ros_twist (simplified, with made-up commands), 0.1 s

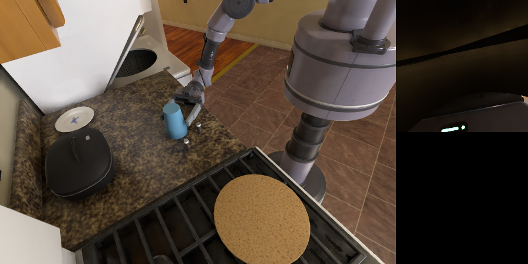R 478 397 57, -4 100 -1, -100 -4 0, 91. Camera 147 815 529, 35 -59 -72, -90 -41 -10

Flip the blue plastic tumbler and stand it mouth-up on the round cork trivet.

twist: {linear: {x: 0.002, y: 0.037, z: -0.001}, angular: {x: 0.00, y: 0.00, z: 0.00}}
gripper: {position: 0.091}
